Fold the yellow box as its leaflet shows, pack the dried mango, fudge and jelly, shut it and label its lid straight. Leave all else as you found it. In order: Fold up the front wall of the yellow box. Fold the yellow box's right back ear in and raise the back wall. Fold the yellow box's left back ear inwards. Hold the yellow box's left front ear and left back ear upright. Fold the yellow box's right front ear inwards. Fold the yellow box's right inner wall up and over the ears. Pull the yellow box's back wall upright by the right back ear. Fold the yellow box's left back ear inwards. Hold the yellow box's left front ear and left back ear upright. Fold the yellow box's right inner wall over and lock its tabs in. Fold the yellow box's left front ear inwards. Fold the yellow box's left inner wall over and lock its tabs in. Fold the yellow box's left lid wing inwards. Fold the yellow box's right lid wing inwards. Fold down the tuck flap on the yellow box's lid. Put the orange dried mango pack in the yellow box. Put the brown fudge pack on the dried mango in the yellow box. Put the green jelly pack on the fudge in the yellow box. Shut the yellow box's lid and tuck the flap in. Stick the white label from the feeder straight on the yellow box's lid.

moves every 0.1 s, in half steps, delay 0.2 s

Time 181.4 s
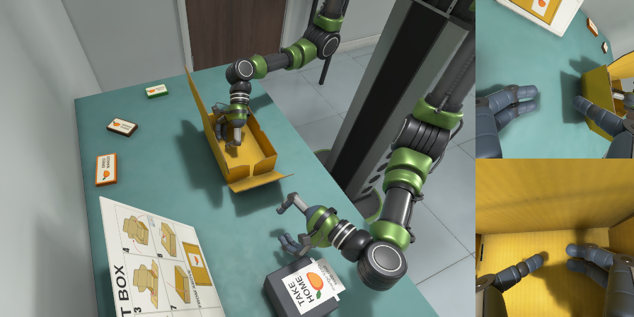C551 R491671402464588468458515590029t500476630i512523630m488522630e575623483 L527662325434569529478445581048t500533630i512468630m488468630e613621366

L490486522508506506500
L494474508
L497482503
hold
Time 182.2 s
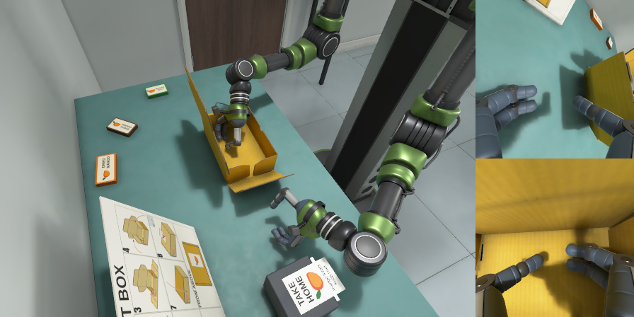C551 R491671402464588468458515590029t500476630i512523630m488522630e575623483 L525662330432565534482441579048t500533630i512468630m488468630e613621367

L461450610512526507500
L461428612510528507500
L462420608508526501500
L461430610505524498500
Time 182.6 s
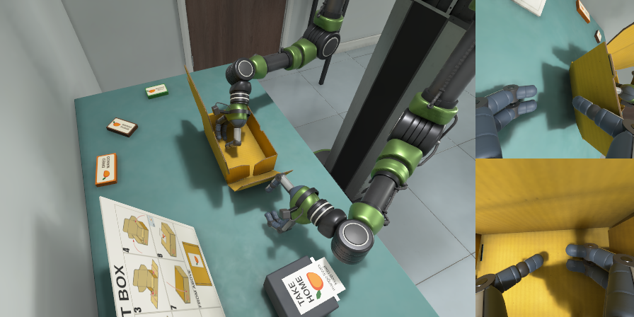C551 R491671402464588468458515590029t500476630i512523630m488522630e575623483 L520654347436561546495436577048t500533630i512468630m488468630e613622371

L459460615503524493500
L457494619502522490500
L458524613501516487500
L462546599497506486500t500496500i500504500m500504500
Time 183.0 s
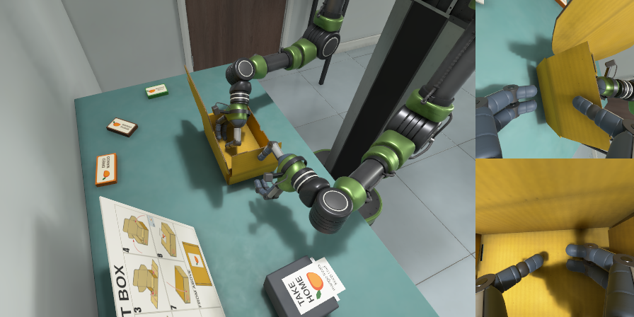C551 R491671402464588468458515590029t500476630i512523630m488522630e575623483 L513648366445563555502435576048t500533630i512468630m488468630e612622374

L470554570486494487500t500495500i500505500m500505500
L479554543468484488500t500495500
L487552516447474486500t500495500i500500501m500500501
Rm500513509 L489554500429466482500t500495500
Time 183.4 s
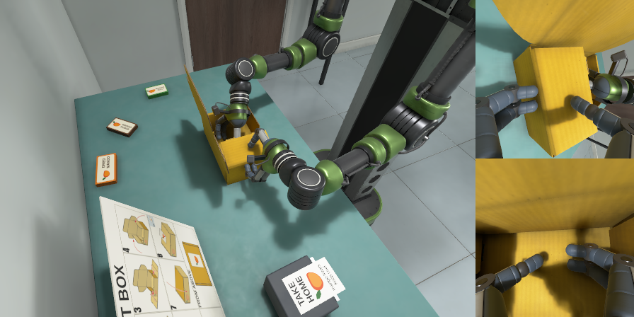C551 R491671401464588468458515590031t500476630i512523630m488525630e575623483 L510654375448570549497441581043t500530629i512470629m488470629e612622378

Rm500512509 L490556489420462478500t500499500
Rm500512509 L491558481420460478500t500497499i500503500m500503500
Rm500513509 L495574476430464481500i500503499m500503499
L494590473445470485500
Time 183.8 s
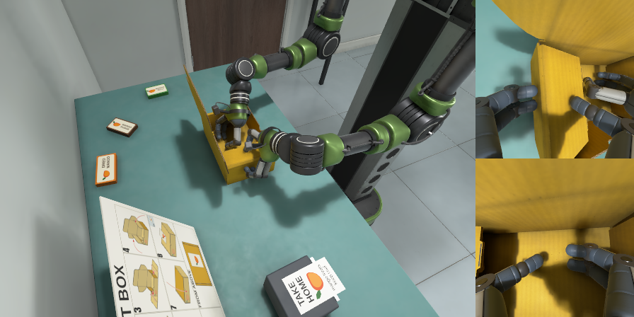C551 R491670402463587467458516589030t500476630i512523630m488523631e574623482 L509659374451587503473482595044t500531626i512470631m488470631e619623383

L487560479467484497500
Lt500497500i500502500m500502500
Li500503500m500503500
Rm500515509 L501502498499500502500t500497500i500503500
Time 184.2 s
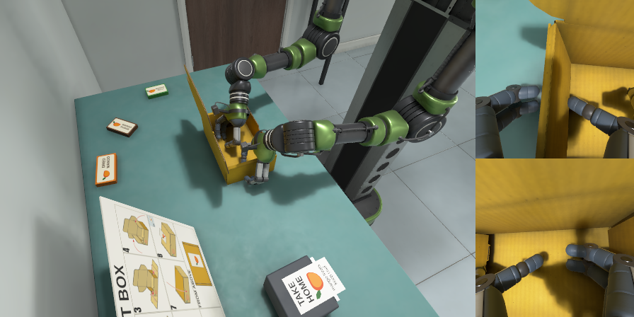C551 R491671402464588468458515590029t500476630i512523630m488523630e575624483 L508670371456588482464501593037t500525628i512472630m488472630e622624385

L499502497t500496499i500503499m500503499
Lt500495498i500504499m500503499
Lt500494498i500504499m500504499
R498502499500500500500 L498502499t500494498i500504499
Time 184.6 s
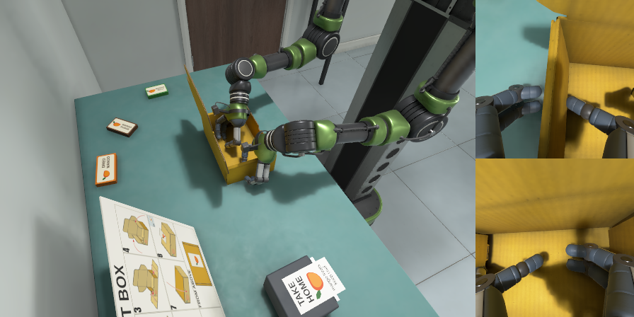C551 R491671402464588468458515590030t500476630i512523630m488523630e575623483 L508670371455587482464501593031t500523628i512475629m488475629e623624385

Lt500494498i500504499m500504499
Lt500494498i500504499m500504499
Lt500494498i500504500m500505500
Lt500494498i500504500m500504500
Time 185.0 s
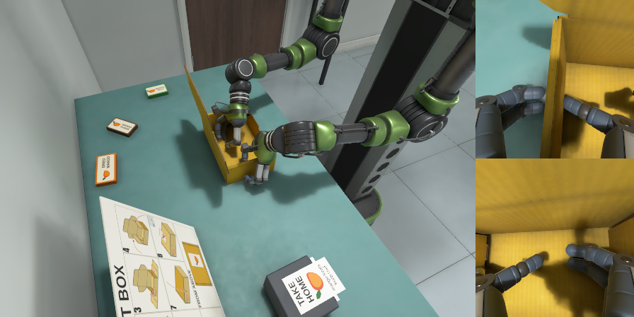C551 R490670401464588469458514590031t500476630i512523630m488525633e575624482 L508670370455587482464501593022t500518627i512480628m488479628e623624385

Rm500511505 Lt500493498i500504500m500504500
Rm500510504 Lt500493497i500505499m500504499
R500514500 Lt500492497i500505499m500505499
R500532500499500497500m500509503 L502500494501502503500t500492496i500506498m500506498
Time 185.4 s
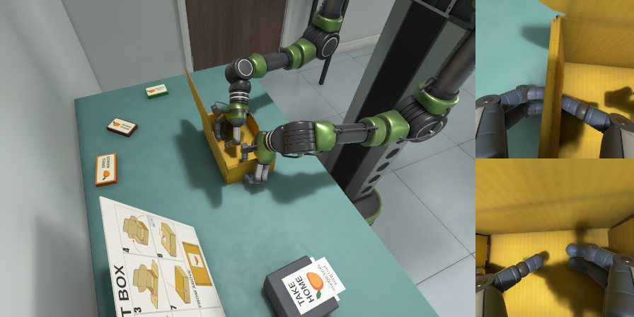C551 R490670401464588469458515590031t500476630i512523630m488525634e575624483 L508670370455588482464501593015t500515627i512483629m488483628e623624385

R501546498497500497500 L503500493505502504500t500491496i500506498
R503546499m500508504 L502492494509506504500t500491495i500507498m500506498
L502486494512506503500t500490495m500506498
L501484494510506502500t500489494i500507497m500507498
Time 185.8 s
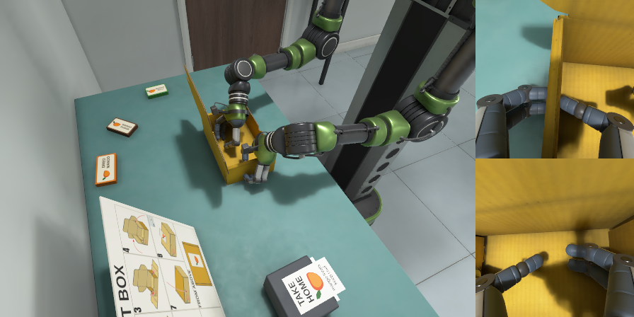C551 R490671402464588469459515590030t500476630i512523630m488524628e574623482 L508670370454587484465499594012t500514627i512485629m488485628e623624385

R507536499497498497500m500509510 L499482491t500488493i500508496m500508497
L499482493t500487492i500508496m500508497
Rm500510512 L499482493t500486491i500508496
Rm500511513 Lt500485490i500509496m500508496
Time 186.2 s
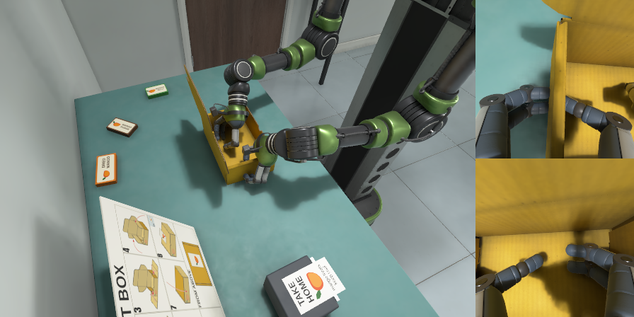C551 R489672401464588470459514590029t500476630i512523630m488521626e574623482 L508669369453588488467495594010t500513628i512487629m488486629e622624385

Rm500514514 Li500510495m500510495
Lt500485490i500511494m500511494
Ri500501501 Li500512493m500512493
hold
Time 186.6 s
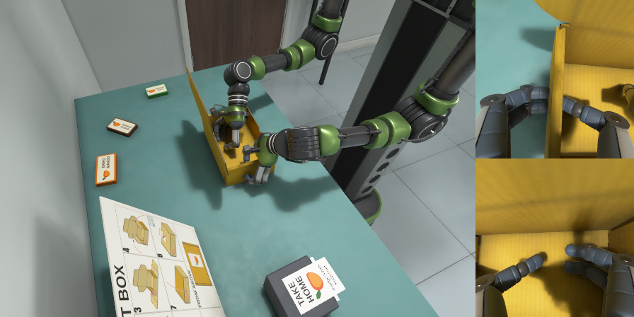C551 R490672401464588470458514590027t500476630i512522630m488518627e573623481 L508668369453587488467495594008t500511628i512486630m488486630e622624385

Rm500518513 Lt500485489i500513493m500513493
hold
Rm500520512
Ri500501500m500521512 L499494502502500501500
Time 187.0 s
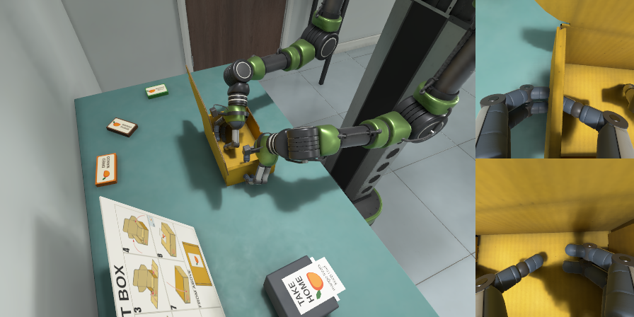C551 R490672401464588469458514590026t500476630i512522631m488517627e573623482 L508668369453587488467495594007t500510628i512486630m488486630e622624385

Rm500522512
Ri500502500m500523512
Rm500523512
Rm500524512
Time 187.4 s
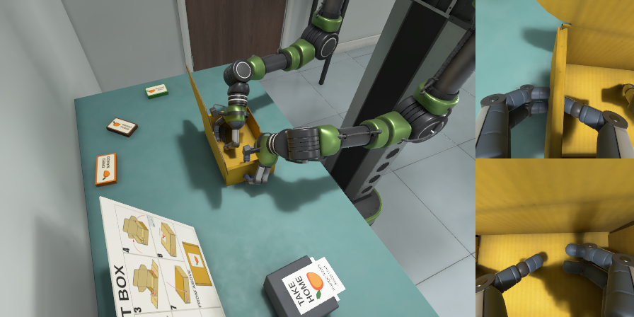C551 R490672401465588469458514590027t500476630i512523631m488518627e573623482 L508668369452587489467494594006t500510628i512487630m488486630e622624385

hold
Ri500499500m500524512
Rm500525512
hold
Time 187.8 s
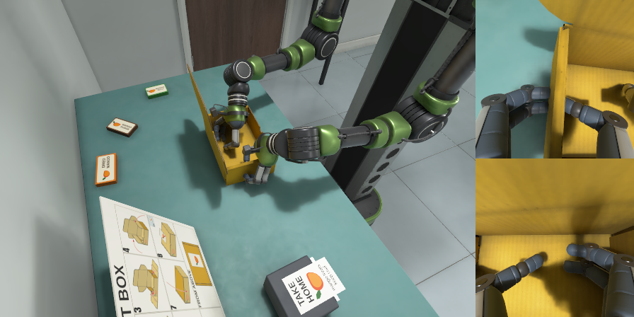C551 R490671401464588469458515590028t500476630i512524631m488519627e573623482 L508668369452587489467494594006t500510628i512487630m488487630e622624385

L499496502500500500500
Rm500525511 L501500498496502505500t500489492i500510495m500511494
Rm500526511 L502506496489504510500t500491494i500508496m500509495
L500512496486504513500t500492495i500507496m500508496
Rm500526511 L497518497485500515500t500493495i500506497m500506497
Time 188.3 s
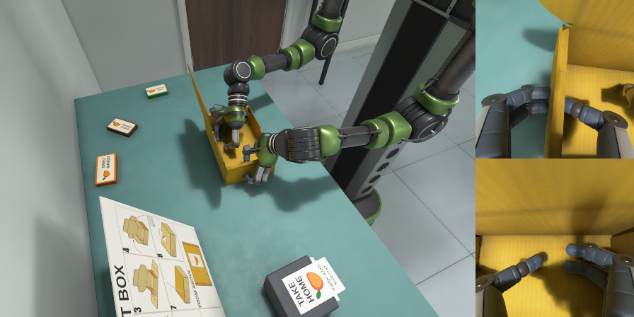C551 R490671401464588469458515590028t500476630i512523631m488519627e573623482 L508668369450586487468496595006t500510628i512488630m488487629e623624385

L497524497489498510500t500493496i500505497m500505498
Rm500527511 L497530497
L496528498497498501500t500495498i500504498m500504499
hold
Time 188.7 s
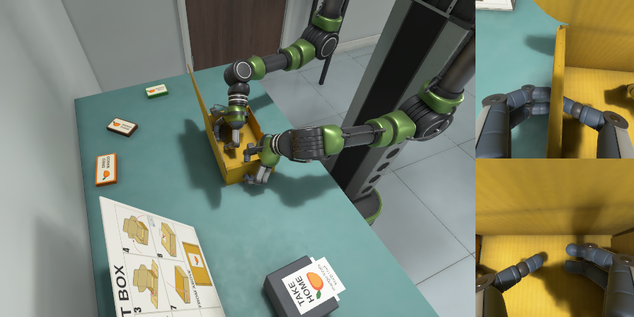C551 R490671400464588469458515590028t500476630i512523631m488520627e573623481 L508669368444581481468500595004t500509627i512488629m488488628e626624386

Lm500503500
hold
Li500503499
hold
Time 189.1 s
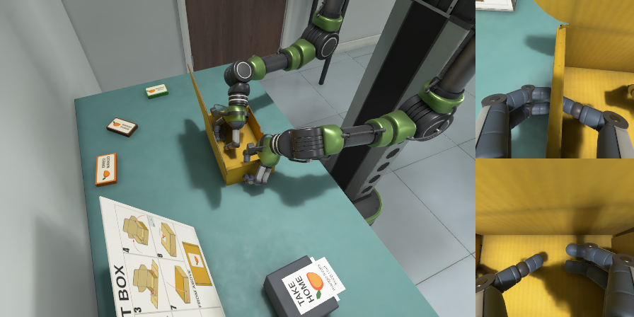C551 R490671400464588469458515590028t500476630i512523631m488520628e573623481 L508669368444581481468500595005t500509627i512488629m488488629e626624386

L499526497
L499528497
Rm500527511 L499534497497498501500t500496499
L499538497m500503500
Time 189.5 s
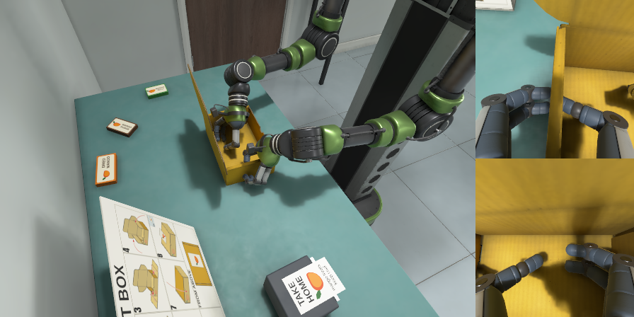C551 R490671400464588469458515590028t500476630i512523631m488520628e573623481 L508669368445581481468500595005t500509627i512488629m488488629e626624386

L499542497496498500500i500503500
L499542497496496500500t500497499
L499542497494496499500
Rm500527510 L499542497494496499500m500502499
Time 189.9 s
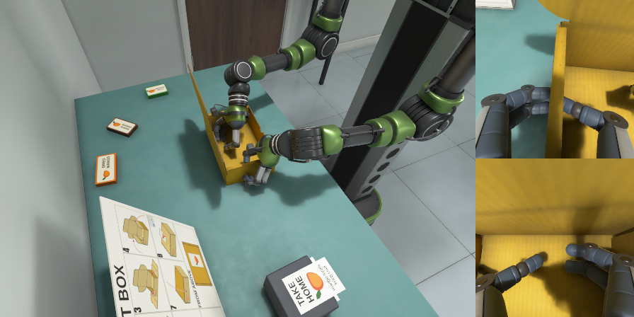C551 R490671400464588469458515590028t500476630i512523631m488520628e573623481 L508670368445581480467501594005t500510627i512488629m488488629e626624386

L498540499493496501500
L498540499493496501500
Rm500527510 Li500502499
R506538507
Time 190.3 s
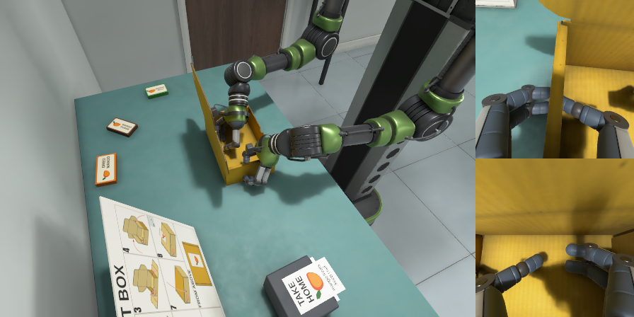C551 R490671400464588469458515590029t500476630i512523631m488521628e573623481 L508670368447582478466503594005t500510627i512488629m488488629e626624386

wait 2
L495518496501498492500t500498500i500501500
L494498493508500482500t500499500m500501500
L494484493510502482500t500501500i500499500m500499500
L493470495508504491500t500503500i500497500m500497500
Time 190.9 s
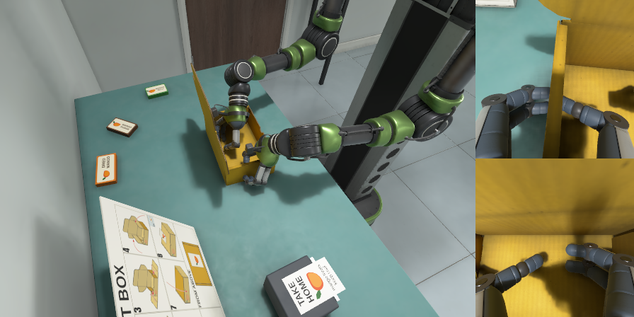C551 R490671400464588469458515590029t500476630i512523631m488521627e573623481 L508671368451585480467503594006t500511627i512488629m488488629e623624385

L499444497505502498500t500503499i500496500m500496500
L504418500t500507499i500493500m500493500
L512390503504500495500t500511500i500492501m500492501
L523370503508500491500t500504502i500503501m500503501
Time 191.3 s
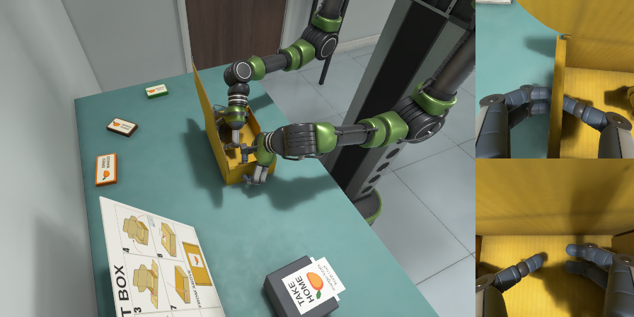C551 R490672400464588469458514590029t500476630i512523631m488521627e573623481 L507663367454587484468500595015t500515628i512484629m488484629e620624384

Rm500526511 L544358495519502486500t500503502i500504501m500504501
L568356479529502484500t500502502i500504501m500504501
L584360458545504480500t500502500i500505500m500505500
L586380437560504478500i500505500m500505500
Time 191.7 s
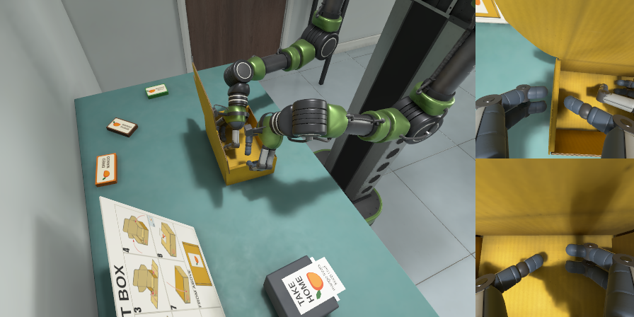C551 R490672400464588469458515590029t500476630i512523631m488521627e573623481 L514640367458591492468494595020t500522629i512485630m488485630e617623382

L565444415577502479500i500505500m500505500
Rm500525512 L536516402590500482500i500505500m500505500
L489570404594498490500i500505500m500505500
L448588414589494497500i500505500m500505500
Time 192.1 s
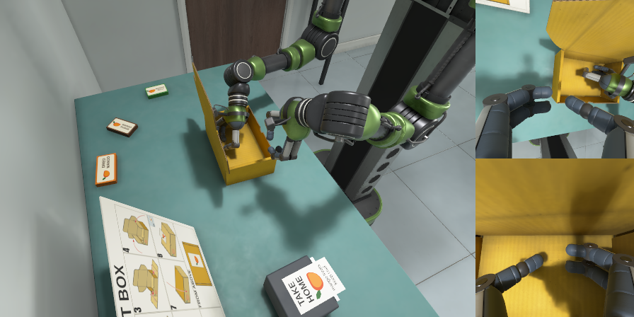C551 R490672400464588469458515590029t500476630i512523631m488521627e573623481 L525627358467592522468468589017t500523629i512489631m488489631e609621373

L411572429577492503500t500499500i500501500m500501500
L389548445565490506500t500493497i500504497m500504497
L380520459551488507500t500495500i500502500m500502500
Rm500524512 L379504472540490509500t500496501
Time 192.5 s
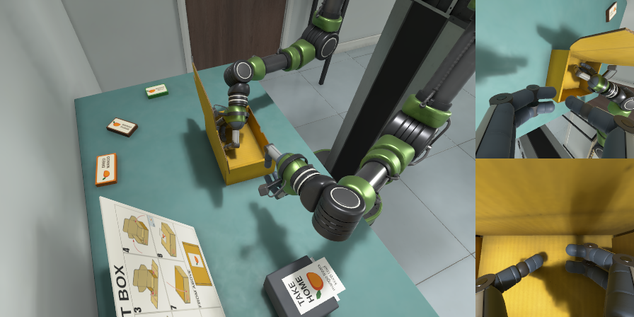C551 R490672400464588469458514590029t500476630i512523631m488521627e573623482 L517639345468571563466430562012t500523629i512494631m488493631e599616358

L379500483526492505500t500497501
L380502496515494505500t500496501
L401504527t500495500
L433504560t500496500
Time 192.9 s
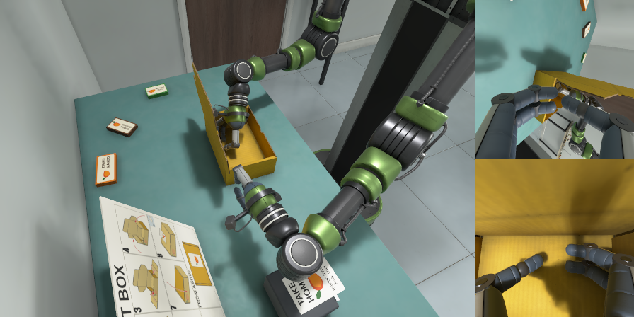C551 R490672400464588469458514590029t500476630i512523631m488521627e573623482 L497639340462553576466416542005t500517629i512495631m488495631e583604347

L486500577500498500500t500495500
Rm500523512 L534494578t500495500
L569490571t500495500
L582490568t500495500
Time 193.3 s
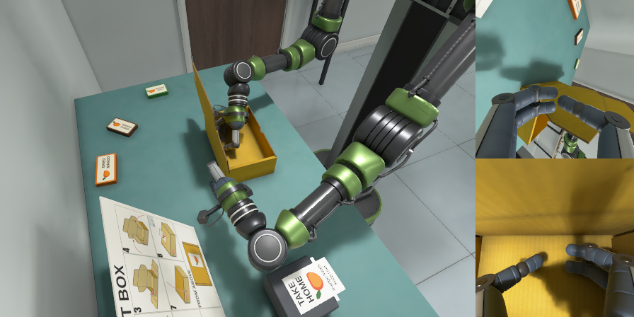C551 R490672400464588470458514590028t500476630i512523631m488520627e573623482 L488640348461552576466415541000t500511629i512495631m488495631e583606352

L570492576t500497498i500503498m500503498
L549494589t500491493i500508495m500509495
L514496598t500486488i500513492m500513491
L481498599t500487490i500511493
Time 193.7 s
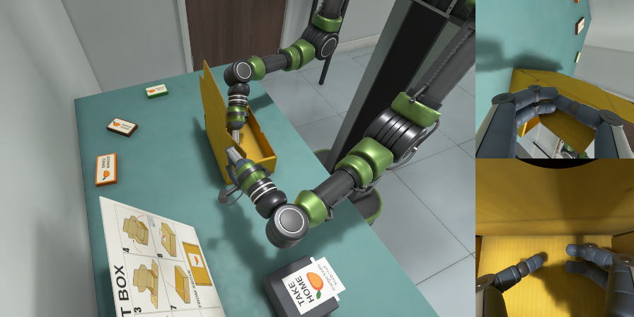C551 R490672400464588469458514590028t500476630i512523631m488520627e573623482 L500638359460552576466415541000t500506629i512496630m488495630e597616364

L446502584t500493495i500507496m500507496
L424506565t500498499i500502499m500503499
L420508539t500498500m500503500
L432508516t500497499i500503499m500503499
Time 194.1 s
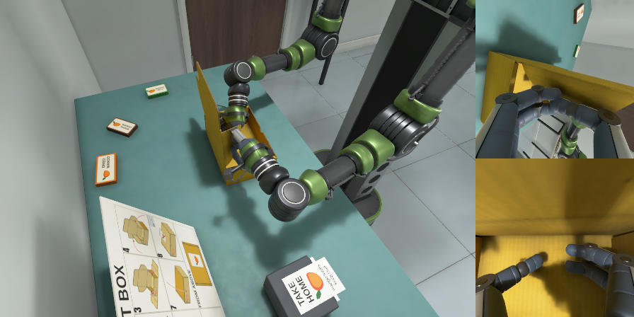C551 R490672400464588469458514590028t500476630i512523631m488520627e573623481 L497638374461552576466415540000t500503625i512500627m488499628e597618369

L484504491t500496498m500504498
L541498472
L584494447
L601494424i500504498
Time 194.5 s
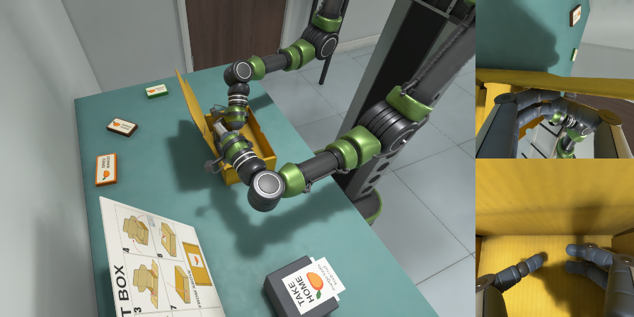C551 R490672400464588469458514590028t500476630i512523631m488520627e573623482 L489638376461552576466415540000t500504627i512499629m488499629e593616368

L595494412t500498499i500502499m500502499
L581496413t500502501i500499500m500499500
L555498439t500503502i500498501m500498501
L528500464
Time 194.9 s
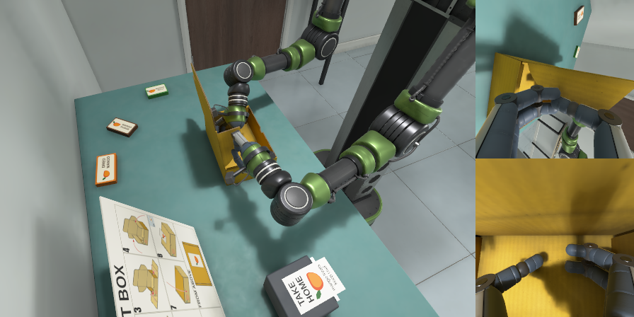C551 R490672400464588469458514590028t500476630i512523631m488520627e573623482 L506637363460552576466415540000t500505627i512498629m488498630e601618367

hold
Lt500501500
L497500501
hold
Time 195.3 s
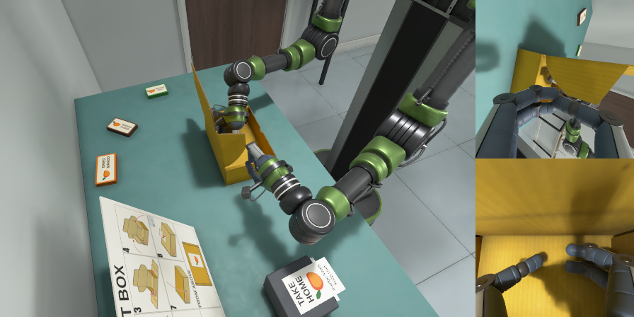C551 R490672400464588469458514590028t500476630i512523631m488520627e573623482 L510637358461551576466415540000t500506628i512497630m488497630e602618365

R509530508t500497500i500503500m500527511 L508486506494500499500t500501501i500499500m500499500
R514518513m500528511 L529458513483500499500t500507502i500492501m500492501
R521502518m500529511 L553428527465500500500t500514502i500488500m500488500
R526486525 L575408548445502500500t500516501i500483500m500483500
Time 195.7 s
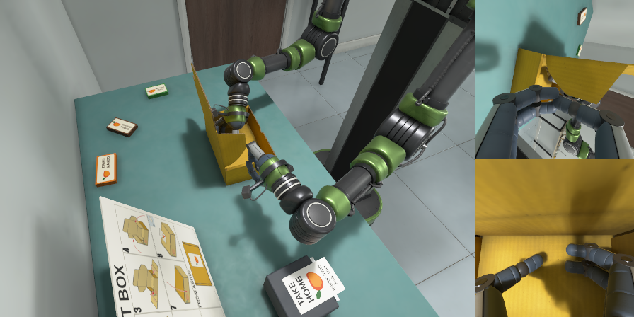C551 R490671400465588469458514590031t500474630i512525631m488521627e573623482 L511635358461554575466416543000t500508628i512495630m488495630e604619366

R541468526503506503500t500505500i500495500m500503505 L579412569424502500500i500486500m500486500
R567444527517516512500m500495500 L566438585407504499500
R588416527522522520500t500505500i500495500m500497496 L534482593398502499500
R591394533514518519500t500505500i500494500m500500496 L492536595397502501500
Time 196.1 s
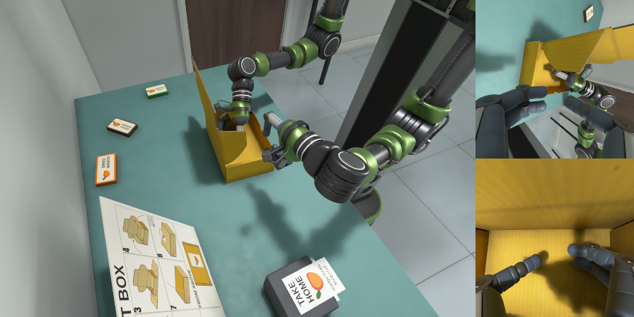C551 R495667404463589473461511591033t500477630i512523631m488531635e579624486 L522623367462578550466438571027t500523629i512479630m488479631e613623376

R564386549496510515500t500505500i500495500m500499498 L456582592403502502500
R518386573475502509500t500505500i500494500m500494499 L427614584414504502500
R472392595456498505500t500505500i500494500m500495500 L414628572428504501500
R438398608444496504500t500505500i500494500m500495500 L409632559445502502500
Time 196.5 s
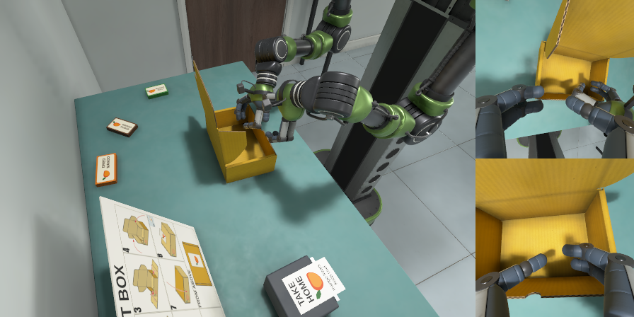C551 R507649411453585478467506594023t500482630i512517631m488527631e590623495 L518633381462593502467485593030t500524629i512477630m488477631e618624384

R419404613437494504500t500505500i500494500m500495500 L417630540460502502500
R405406618432494501500t500505500i500494500m500495500 L430624516
R396410620429492498500t500505500i500494500m500495500 L440618492488500502500
R383420619429492489500t500505500i500494500m500495500 L446608474
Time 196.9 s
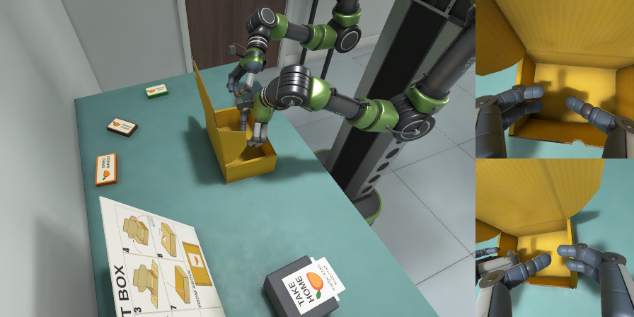C551 R493631430454571446464541584009t500489630i512509631m488521631e595623490 L503656388462590477468511594030t500524629i512477630m488477631e615623386

R375446607433488473500t500505500m500495500 L454596471
R373490578445482446500m500495500 L468580478
R381536538458476421500m500495500 L481562488
R409578489476470405500m500495500 L492542492
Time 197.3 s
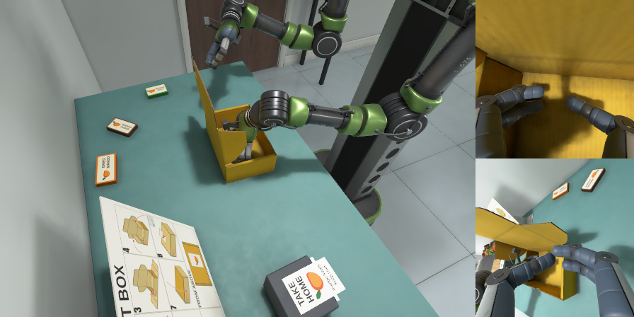C551 R476624444466554423467570564000t500494630i512505631m488516631e573623488 L496670384462589476468512594030t500524629i512477630m488477631e609622385

R439594459488468408500m500495500 L498528495
R469582450497474431500m500495500 Lt500503502m500500501
R487556460501484457500i500499499m500495499 Lt500504503
R497530477502494479500m500495499 Lt500504504
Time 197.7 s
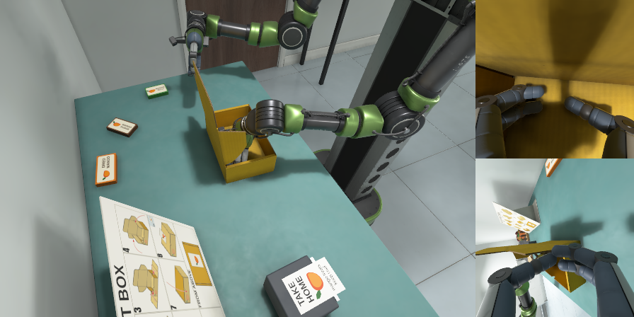C551 R464638441510551414499586551000t500494630i512505631m488509631e545617490 L495672384461589476468511594028t500521626i512477630m488476628e608622385

Rt500503498i500497498m500498499 Lt500503504m500499503
Rt500509494i500493496m500495497 Lt500500502i500502499m500501501
Rt500513490i500489494m500492495 Lt500498501i500504499m500503501
Rt500511492i500491495m500493496 Lt500497500i500505498
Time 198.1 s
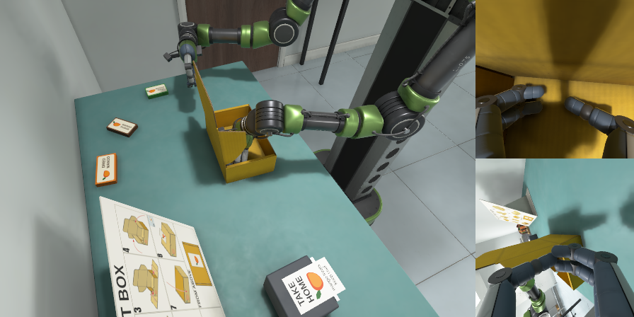C551 R465640439515550415503586551000t500496629i512504630m488506630e542615489 L495673384461589476468511594028t500521626i512478630m488476628e608622385

Rt500504498i500496498m500498499
Rt500499501i500500499m500501501 Li500501500
Rt500497502i500502501m500503502 Lt500502503i500499501
R499500497i500501500 Lt500503503i500497501m500500503
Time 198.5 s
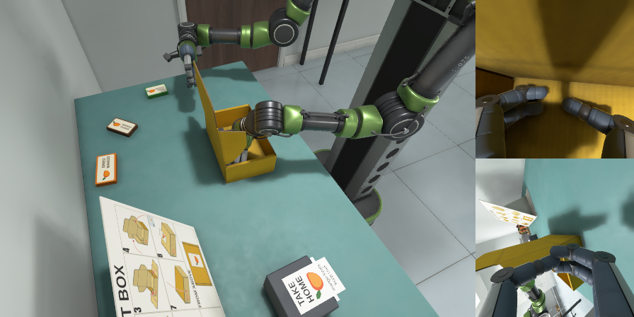C551 R464640439514551415503586552000t500497628i512504630m488505629e542615489 L494673384461589476468511594022t500518625i512482629m488478627e608622385

Rt500499500m500501500 Lt500504504
hold
Rt500500499i500499499 Li500498501m500499504
Rm500499500 Lt500505504
hold
